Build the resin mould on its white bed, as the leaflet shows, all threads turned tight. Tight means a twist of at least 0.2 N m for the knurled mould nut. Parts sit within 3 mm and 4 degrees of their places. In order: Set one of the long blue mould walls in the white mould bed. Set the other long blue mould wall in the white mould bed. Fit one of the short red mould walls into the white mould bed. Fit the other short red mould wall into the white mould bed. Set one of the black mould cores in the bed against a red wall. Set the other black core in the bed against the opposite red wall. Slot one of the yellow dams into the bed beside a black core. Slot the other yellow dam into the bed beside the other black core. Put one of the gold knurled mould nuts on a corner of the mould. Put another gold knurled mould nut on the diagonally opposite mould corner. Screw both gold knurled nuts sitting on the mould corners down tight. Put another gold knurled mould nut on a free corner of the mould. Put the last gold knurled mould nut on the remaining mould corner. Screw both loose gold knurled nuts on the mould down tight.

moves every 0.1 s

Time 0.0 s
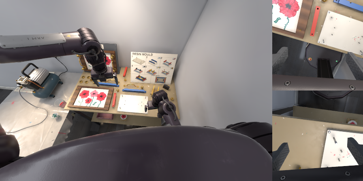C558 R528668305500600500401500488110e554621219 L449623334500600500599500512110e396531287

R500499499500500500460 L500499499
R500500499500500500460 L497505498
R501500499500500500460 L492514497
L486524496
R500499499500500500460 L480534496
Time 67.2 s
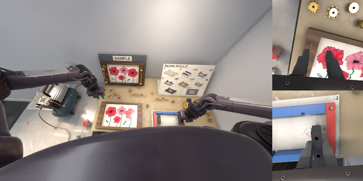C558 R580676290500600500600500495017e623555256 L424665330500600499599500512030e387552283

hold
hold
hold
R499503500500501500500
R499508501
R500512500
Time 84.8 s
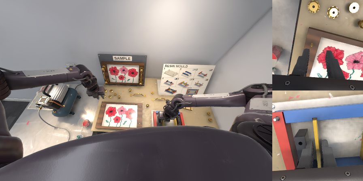C558 R548688293500600500600500495014e608573281 L424665330500600499599500512030e387552283

hold
R500492499
R502481499500499500500
R513476501500496500522
R531478503500491500500
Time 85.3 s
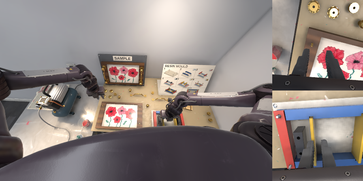C558 R553681293500600500600500499013e612569278 L425665330500600499599500512030e387551283

R545485505500487500500
R551493505500485500500
R552498506500485500500
R552500507500484500500
R551500507500484500500
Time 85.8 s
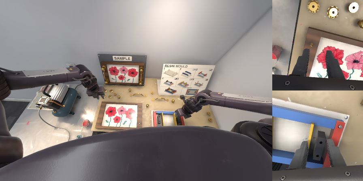C558 R580678297500600500596500527035e621558262 L424665330500600500599500512030e386552283

R551499506500484500500
R552499505500484499500
R552499506500485500500
R551499506500485500500
R551499506500484500500
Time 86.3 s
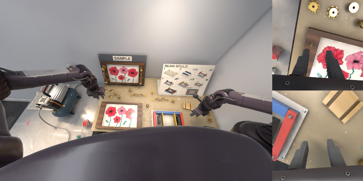C558 R606678300500600500586500551035e623553253 L424665330500600500599500512030e386552283

R551499506500484500500
R552499506500484499500
R551498506501484499500
R550498506501485500500
R549502506500486500500
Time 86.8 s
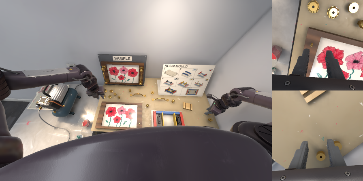C558 R638678304500600500565500576035e623553253 L424665330500600500599500512030e386552283

R544508505500486500500
R532513504500489499500e493512523
R517516502500495499500
R505511502
R500506497
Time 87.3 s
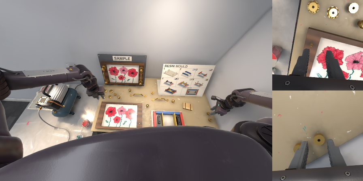C558 R650685305500600500555500584035e620559262 L424665330500600499599500512030e386552282

hold
hold
hold
R502501498
R505503498
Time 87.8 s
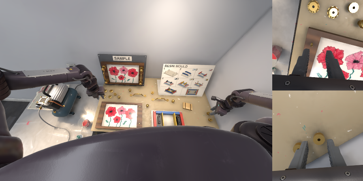C558 R650686305500600500555500584035e620560263 L424665330500600500599500512030e386552283

R504506498
R501508498
R499513498
R499518499
R499518499
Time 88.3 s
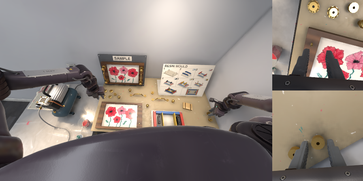C558 R652694305500600500555500584035e618565267 L424665330500600500599500512030e386552283

R499513499
R500506499
R499501498
hold
R499498499501500500465
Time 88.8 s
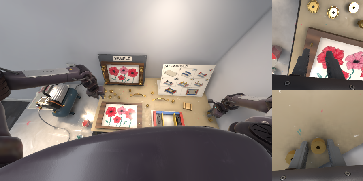C558 R652696305500600500555500584035e616568269 L424665330500600500599500512030e386552283

hold
R499499499
hold
hold
hold
R499497499
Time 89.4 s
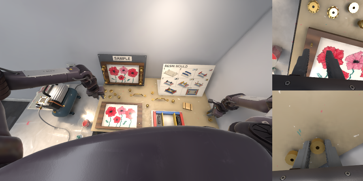C558 R652696305500600500555500584026e616568268 L424665330500600499599500512030e386552283

R499488499
R500478499
R499475498
R498479498
R499487499
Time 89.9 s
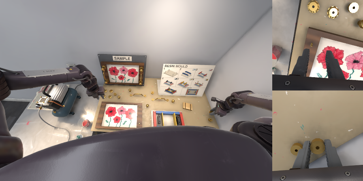C558 R652687305500600501555499584026e620561263 L424665330500600500599500512030e386552283

hold
hold
hold
R497486498500499500500
R491475498499498500500
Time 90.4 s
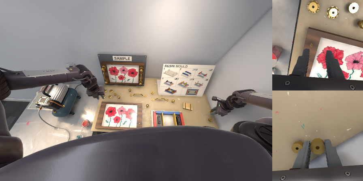C558 R651684305500600500554500584026e620559261 L424665330500600499599500512030e386552282

R474475498499494500500
R456483498500490500500
R446491498500487500500
R444498498500487500500
R444500498500487500500
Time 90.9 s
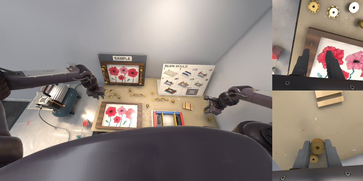C558 R629677305501600500538500593026e623553253 L424665330500600500599500512030e386552283

R444500498500487501500
R444500497500487501500
R444501497500487500500
R446501497500487500500
R451502497500488501500
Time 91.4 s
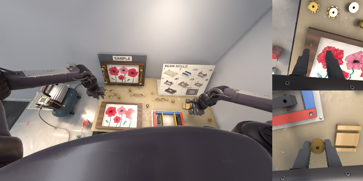C558 R599678304500600500514500599026e622555257 L424665330500600499599500512030e386552283

R465506498500492501500
R480509499500496500500
R491507499
hold
hold
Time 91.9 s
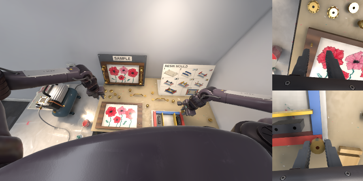C558 R589681304500600500505500600026e621558262 L424665330500600499599500512030e387552283

hold
hold
hold
R500503500e498499508
R500508500e497502509
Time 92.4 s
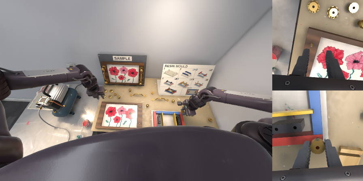C558 R589681304500600500506500600026e621558263 L424665330500600500599500512030e387552283

R500509501e497504508
R500508498
R499504499
hold
hold
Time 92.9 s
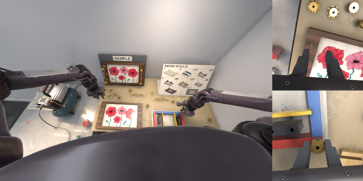C558 R589685305500600500506500600026e620559265 L424665330500600500599500512030e387552283

hold
R499501499500499500510
R499501499500499500508
hold
hold
R499497499
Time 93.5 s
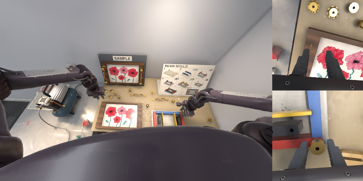C558 R589685304500600499505501600036e620559265 L424665330500600499599500512030e387552283

R494488501501499500500
R486480504501497500500
R471482510500493499500
R456488517500489499500
R449494521500487500500
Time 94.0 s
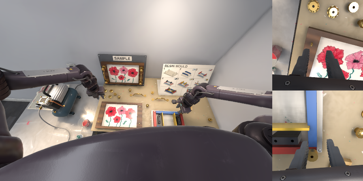C558 R577679310500600500494500600034e617560271 L424665330500600500599500512030e386552283

R448498521500486500500
R449500519500487500500
R449499518500487500500e467511541
R448499519500487500500
R449499520500487500500
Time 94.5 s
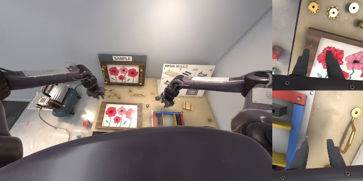C558 R552678320500600500472500596034e603566291 L424665329500600499599500512030e387551282

R451499518500487500500
R454499518500488500500
R464499513500491500500
R477499508501494500500
R490499503501497501500
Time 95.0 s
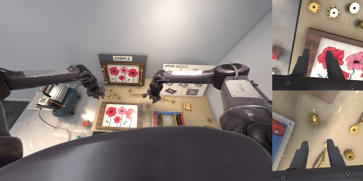C558 R528678329501600500452501588034e586570303 L425665329500600499599500512030e387551282

R498499500
R501499499500500500500
hold
hold
hold
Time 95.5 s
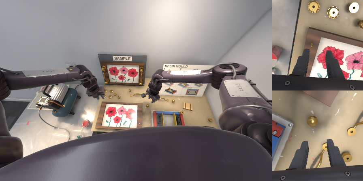C558 R527678330500600500451500587034e585570304 L424665329500600500599500512030e387552283

hold
R501500498
hold
hold
hold
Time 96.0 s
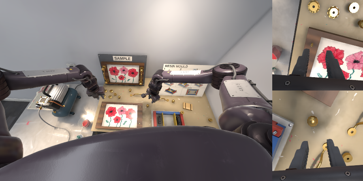C558 R527678330500600500451500587034e585570304 L424665329500600500599500512030e387552282

B500499497
B499497489
B498495477
B498493464
B498491453
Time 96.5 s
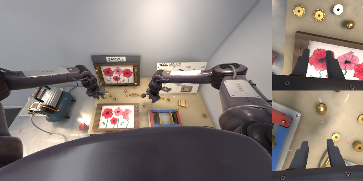C558 R528678330501600500451500587034e584570305 L425665329500600500599500512030e386552280

B497489444
B496487436
B496486430
R501499498 B496485427
B496485425
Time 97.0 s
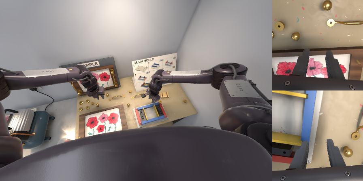C558 R527678330500600500451500587034e585570303 L425665329500600499599500512030e387551282

B495485425
B495486426
B496486431
B497488438
B497489446
